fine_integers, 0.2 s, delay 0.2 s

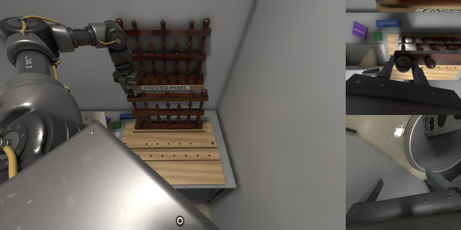R 10 -298 622, 1 2 -100, 1 100 2, 110. L 413 581 1117, 0 0 -100, 44 -90 0, 44. Base. Head 39 50. Camera 110 49 1610, 50 41 -77, 63 -78 0
958,-29847,62189,164,31338,300,11000,41278,58134,111687,-30562,-7169,-7,4387,0,0,0,6820,8712

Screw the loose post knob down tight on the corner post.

952,-29847,62190,163,31338,299,11000,41240,58198,111674,-31246,-2997,9,2987,-6,0,0,6805,8711
